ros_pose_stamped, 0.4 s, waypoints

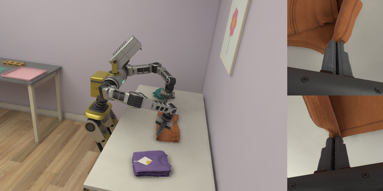R 444 -243 834, -31 -8 -95, 95 -3 -30, 3. L 447 87 904, -13 -1 -99, -99 -7 13, 2. Base. Camera 514 -1608 1735, -13 90 -41, 98 18 8
right_pose: {position: {x: 0.4442, y: -0.2427, z: 0.8342}, orientation: {x: -0.704, y: -0.692, z: 0.139, w: 0.079}}
right_gripper: {position: 0.0032}
left_pose: {position: {x: 0.4469, y: 0.0867, z: 0.9042}, orientation: {x: 0.729, y: -0.682, z: -0.046, w: 0.049}}
left_gripper: {position: 0.0019}
base: {forward: 0.0000, left: 0.0000, turn_left: 0.000}

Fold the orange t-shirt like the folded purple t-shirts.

right_pose: {position: {x: 0.4601, y: -0.2416, z: 0.8259}, orientation: {x: -0.753, y: -0.628, z: 0.172, w: 0.097}}
right_gripper: {position: 0.0047}
left_pose: {position: {x: 0.4956, y: 0.0903, z: 0.8751}, orientation: {x: 0.736, y: -0.672, z: -0.057, w: 0.060}}
left_gripper: {position: 0.0000}
